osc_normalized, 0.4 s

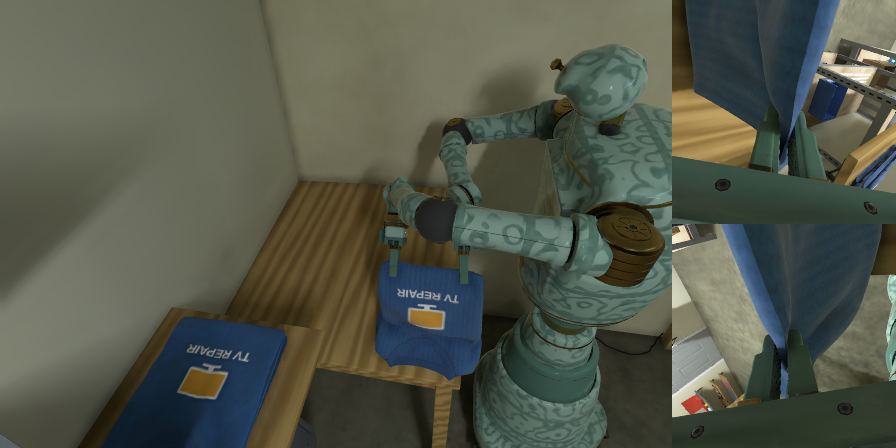R 294 111 212, -7 66 -74, -1 -75 -67, 8. L 473 113 212, 1 67 -75, -1 75 67, 9. Base. Camera 332 863 1042, 27 -72 -64, -96 -25 -12

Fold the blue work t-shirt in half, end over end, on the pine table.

[0.000, -0.004, 0.000, 0.000, 0.000, 0.000, 0.87, -0.001, -0.002, -0.001, 0.000, 0.000, 0.000, 0.87, 0.000, -0.430, 0.000]
